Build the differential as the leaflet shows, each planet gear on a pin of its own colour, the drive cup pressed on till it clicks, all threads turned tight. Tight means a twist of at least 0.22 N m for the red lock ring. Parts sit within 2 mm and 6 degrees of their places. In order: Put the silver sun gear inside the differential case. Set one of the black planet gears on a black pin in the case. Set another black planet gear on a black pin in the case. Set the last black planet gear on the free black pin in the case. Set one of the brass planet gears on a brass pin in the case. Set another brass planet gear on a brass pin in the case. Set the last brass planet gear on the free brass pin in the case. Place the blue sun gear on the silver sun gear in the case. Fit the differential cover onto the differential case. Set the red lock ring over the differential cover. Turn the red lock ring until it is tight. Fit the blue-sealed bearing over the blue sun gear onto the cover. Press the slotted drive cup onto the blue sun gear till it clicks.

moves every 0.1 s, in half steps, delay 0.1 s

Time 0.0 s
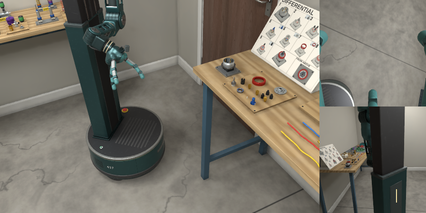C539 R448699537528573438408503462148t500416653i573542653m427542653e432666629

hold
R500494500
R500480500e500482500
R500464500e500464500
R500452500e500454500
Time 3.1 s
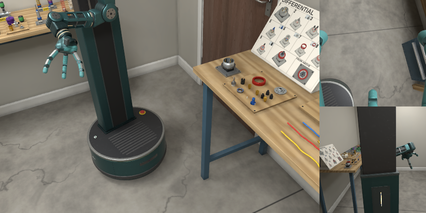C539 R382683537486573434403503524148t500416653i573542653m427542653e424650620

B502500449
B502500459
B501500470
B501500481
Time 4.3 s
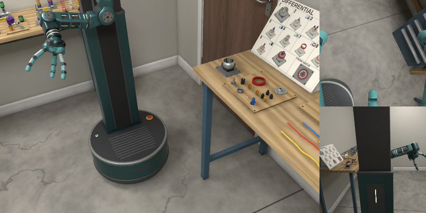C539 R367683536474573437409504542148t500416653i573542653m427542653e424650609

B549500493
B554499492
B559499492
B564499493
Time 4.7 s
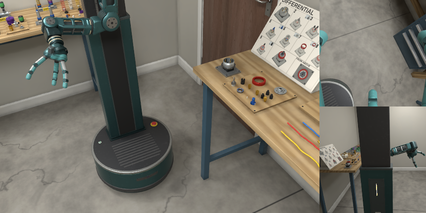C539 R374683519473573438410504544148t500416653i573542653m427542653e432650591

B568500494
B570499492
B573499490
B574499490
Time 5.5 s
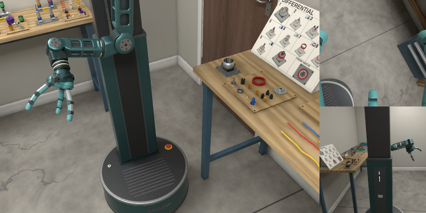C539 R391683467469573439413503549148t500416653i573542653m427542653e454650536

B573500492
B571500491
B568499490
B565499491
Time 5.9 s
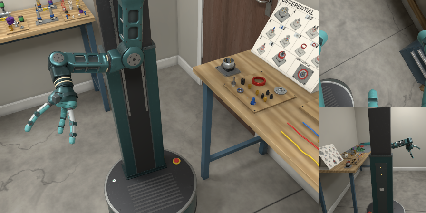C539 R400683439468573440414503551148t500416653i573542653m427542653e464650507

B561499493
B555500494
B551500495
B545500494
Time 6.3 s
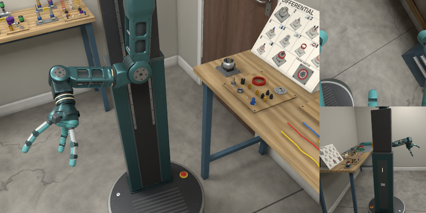C539 R406683416466574441415503553148t500416653i573542653m427542653e471650483

B539500494
B533500495
B527500496
B519500497
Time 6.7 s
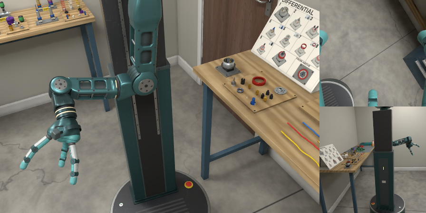C539 R410683401466574442416503554148t500416653i573542653m427542653e476650467

B512500498
hold
B501500503
B500500509
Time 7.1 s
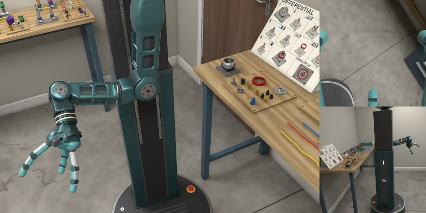C539 R411683396465574442416503554148t500416653i573542653m427542653e478650461

B500500517
B500500524
B501500530
R502500498 B501500536
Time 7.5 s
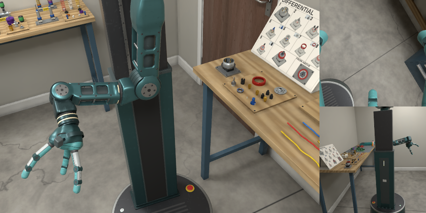C539 R414683394468573440414504551148t500416653i573542653m427542653e479650461

B501500542
B501500548
B501500554
B501500560
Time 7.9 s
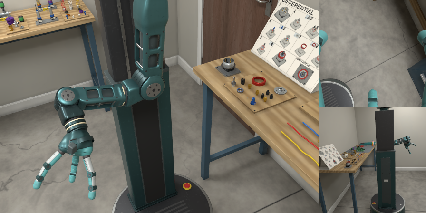C539 R426683386475573437409503540148t500416653i573542653m427542653e481650461

B501500564
R502500500 B501500568
B501500573
B501500577
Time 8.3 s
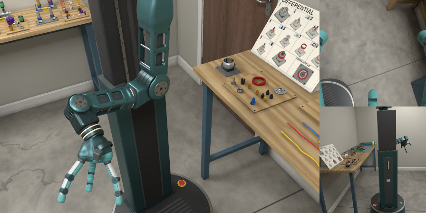C539 R445683378487573433403503523148t500416653i573542653m427542653e486650462

B502500580
B502500582
B501500585
B501500588
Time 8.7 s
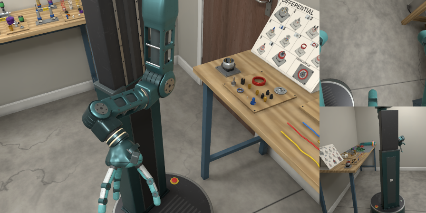C539 R470683372502573432400503500148t500416653i573542653m427542653e491650463

B501500588
B502500589
B502500589
B502500589
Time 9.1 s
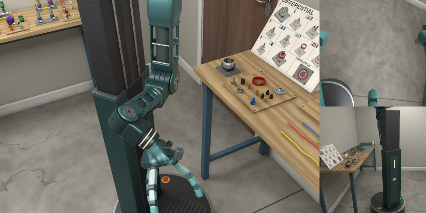C539 R498683373519573435403503475148t500416653i573542653m427542653e495650466

B501500587
B501500585
B502500583
B502500581
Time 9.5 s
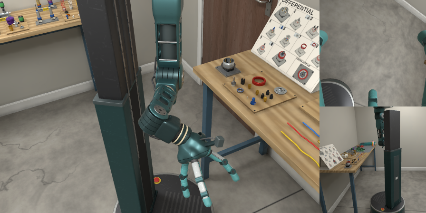C539 R526683381535573442413503452148t500416653i573542653m427542653e499650470

B501500578
B501500574
R500500500 B501500570
B501500565
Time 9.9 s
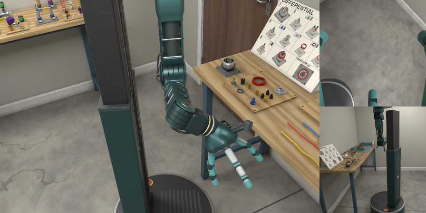C539 R548683394547573451426503433148t500416653i573542653m427542653e502650475

B501500560
B501500554
B501500549
B501500543
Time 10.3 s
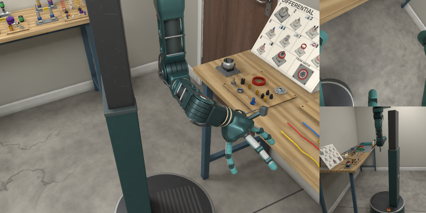C539 R563683407555573461439503421148t500416653i573542653m427542653e503650479

B501500537
R498500498 B501500531
B501500524
B500500517
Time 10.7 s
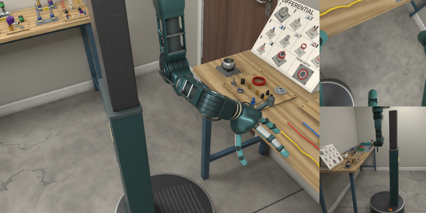C539 R571683416559573467448503414148t500416653i573542653m427542653e504650481

B500500510
hold
hold
hold
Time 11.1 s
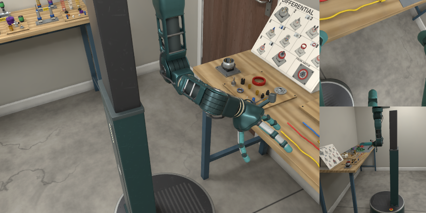C539 R573683419560573469451503413148t500416653i573542653m427542653e504650482

R508498518504498506500 B500500500
R516498538506494514500
R524494562508492522500
R528492578510490526500
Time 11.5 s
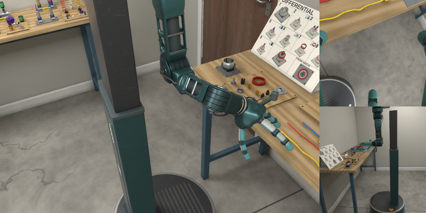C539 R575683423558577472453503412148t500416653i573542653m427542653e504650482

R535486596510488526500
R541480606508488524500
R543478612508488518500
R541478614508486512500
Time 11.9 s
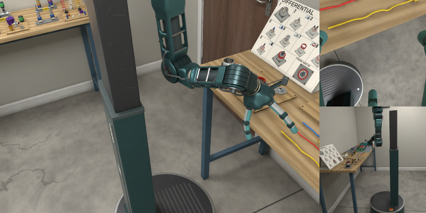C539 R581681442544588480459500409148t500416653i573542653m427542653e506650483

R539478614506486506500
R539478614508486502500
R537480614510486500500
R537482616512486498500
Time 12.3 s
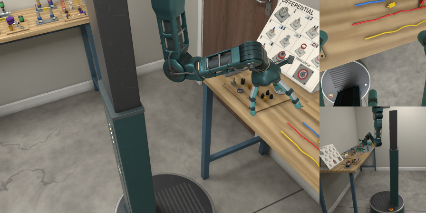C539 R589676466540591488468502405148t500416653i573542653m427542653e508650485

R535484618512486496500
R531484618514486496500
R529486618516488496500
R527488618518492498500
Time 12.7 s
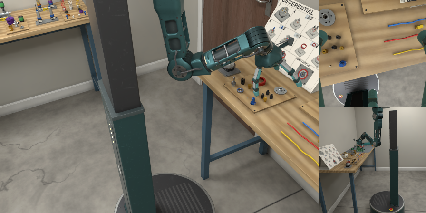C539 R597673491541591499477509403148t500416653i573542653m427542653e510650487

R525488618520494500500
R523490616522496502500
R519490606522498504500
R515492590518500506500
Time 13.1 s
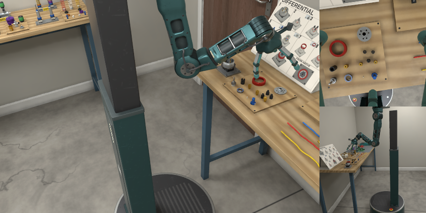C539 R602670516541591512481522404148t500416653i573542653m427542653e515650489

R514494570514500506500
R510496552512502506500
R504496528
hold
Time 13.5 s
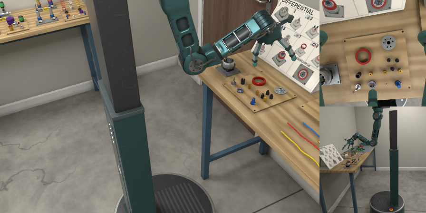C539 R604669532536591522479530407148t500416653i573542653m427542653e520648492

R500500500
hold
R498500500t500503500i498499500m502499500
R488502500500498500500t500508500i493496500m507496500
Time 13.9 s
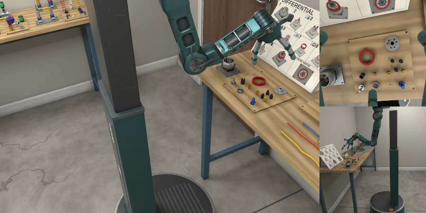C539 R604669534536590522479531407148t500416653i573542653m427542653e521648492

R476506502t500512500i490494500m510494500
R462514504498496502500t500511500i490494500m510494500
R450524506t500508500i491495500m509495500
R444532508498496502500t500505500i491495500m509495500
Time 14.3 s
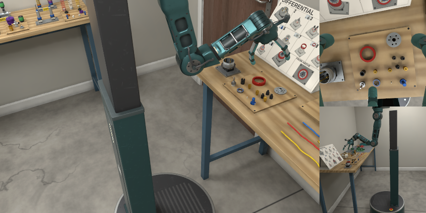C539 R600670534535591523480531407129t500427653i563536653m437536653e517649492

R442536508t500504500i491495500m509495500
R442536508500496502500t500505500i491495500m509495500
R442538508t500507500i491495500m509495500
R444540508500496502500t500508500i490494500m510494500
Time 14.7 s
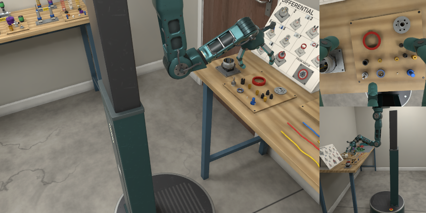C539 R588677536534591523482530406109t500434653i553531653m447531653e505651490

R444540508498496502500t500509500i490494500m510494500
R446540508t500508500i490494500m510494500
R448540506498498502500t500508500i490494500m510494500
R456538506498496502500t500508500i490494500m510494500
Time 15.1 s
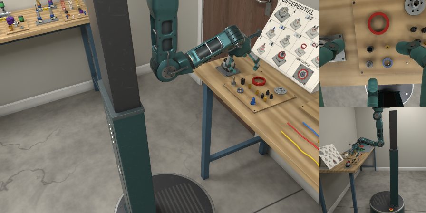C539 R576685537532592523484529406085t500444653i542524653m458524653e494650486

R462534506t500509500i495497500m505497500
R472528504500496502500t500512500i496498500m504498500
R480524502t500512500
R492514500t500502499i494497498m506497498
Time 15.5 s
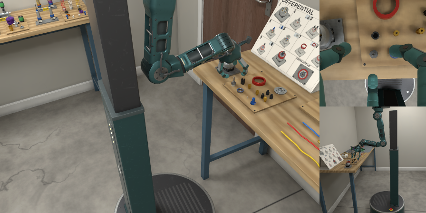C539 R568693538531592522486528405065t500455653i534519653m466519653e487649483

Rt500502500i499499500m501499500
R500500500t500502500
Rt500504500
R500500502498500502500i498499500m502499500
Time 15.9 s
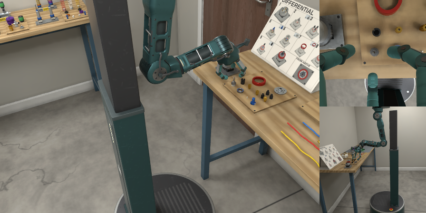C539 R567694538530593523486528405057t500460653i531518652m469518652e486649482

R506504506492498512500t500506500i492496500m508496500
R512508510484496522500t500511500i489494500m511494500
R516512512478496528500t500512500i489494500m511494500
R516514510478496528500t500512500i490494500m510494500
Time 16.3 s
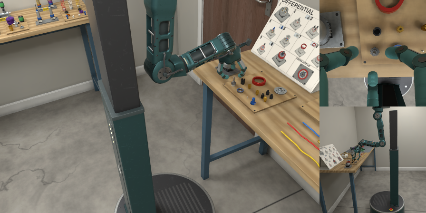C539 R567695539523596518486521403045t500467653i526515653m474515653e492650485

R512518506478496528500t500508500i495497500m505497500
R504520502480496526500t500505500i496497500m504497500
R500520502486498516500i497498499m503498499
R500520500t500505498i493496497m507496497
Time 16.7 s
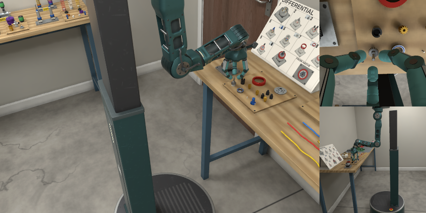C539 R569699540503600502486503401024t500479653i517510653m483510653e507651491

R500518500t500502499i498499499m502499499
R500514500t500504499i495497498m505497498
Rt500500501i503502501m497502501
R500502500
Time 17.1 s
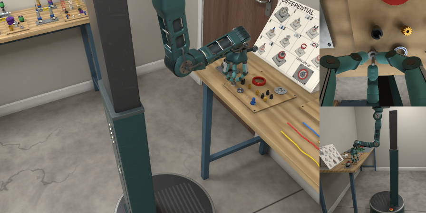C539 R569703540500600500486500401015t500483651i513507651m487507651e508650492

hold
hold
Rt500505500i497498501m503498501
hold
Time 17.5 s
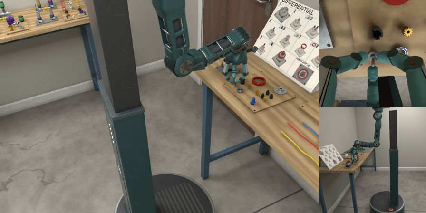C539 R569703540501600500486500401019t500482652i515509652m485509652e508650492

Rt500505500i496498500m504498500
Rt500505500i495497500m505497500
Rt500505500i495497500m505497500
Rt500505500i495497500m505497500
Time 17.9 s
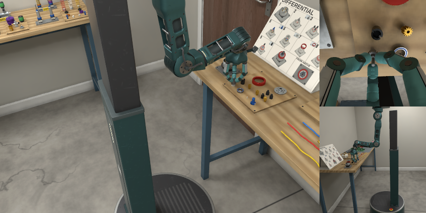C539 R569703540501600500486500401007t500489653i511506653m489506653e508650492

Rt500505500i495497500m505497500
Rt500502499i496498498m504498498
Rt500505497i492496495m508495495
Rt500505496i492495494m508495494
R500498500
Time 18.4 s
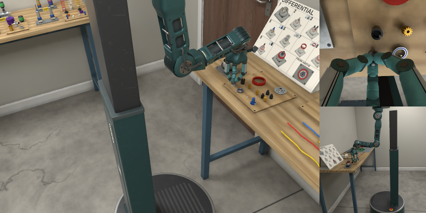C539 R569703540501600500486500401002t500491653i508505653m491505653e508650492

R500490500
R500478500i493496496
R500464500m507496496
R500456510
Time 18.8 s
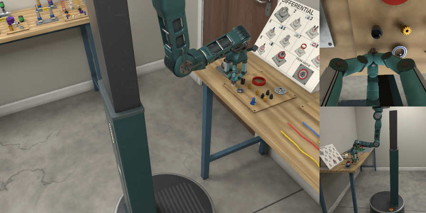C539 R569701540501600500486500401001t500492652i508505653m492505653e508650492

R500454530500498502500
R500452554
R500452576
R499456588500498500500
